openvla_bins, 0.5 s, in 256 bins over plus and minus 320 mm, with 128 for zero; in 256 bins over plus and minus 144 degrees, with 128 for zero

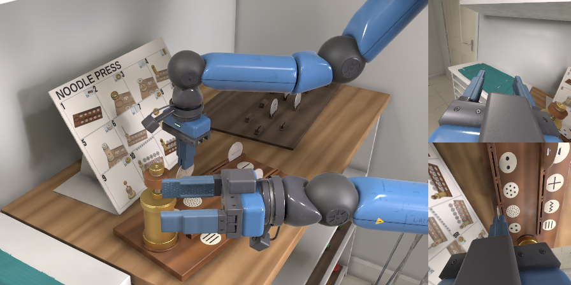R -62 42 1054, -5 81 58, 76 41 -51, 1. L -60 84 655, -100 2 -7, -7 -50 86, 64. Base. Camera 670, 1 -86 -50

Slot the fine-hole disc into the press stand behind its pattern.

126 134 127 128 128 128 0 128 128 128 128 128 128 173 128 128 128
